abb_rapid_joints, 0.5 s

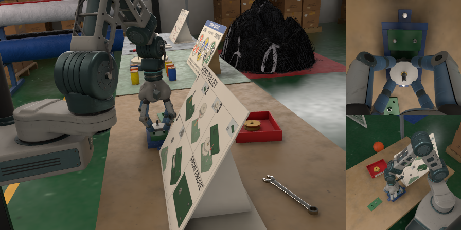R joints 38 -86 21 126 0 33 -77, 398 131 40, 0 0 -100, -58 81 0, 50, tips 0 -33 157, 34 0 157, 0 36 157, -34 0 157. Torso joints 581. Base. Camera 175 -928 471, 24 91 -35, 96 -28 -8
MoveAbsJ [38.1,-86.4,21.2,126.3,0.0,32.6,-77.4], vmax, fine, tool0;
g_MoveTo 49.7;
Set_thumb [0.0,-32.6,156.9];
Set_index [34.1,0.0,156.9];
Set_middle [0.0,36.1,157.1];
Set_ring [-34.4,0.0,157.2];
Set_torso [581.1];
Set_base [0.0,0.0,0.0];

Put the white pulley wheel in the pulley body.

MoveAbsJ [38.5,-86.9,21.7,126.2,0.1,32.1,-77.4], vmax, fine, tool0;
g_MoveTo 34.7;
Set_thumb [0.0,-28.7,155.8];
Set_index [26.6,1.5,154.4];
Set_middle [0.0,27.4,154.0];
Set_ring [-26.3,1.5,154.7];
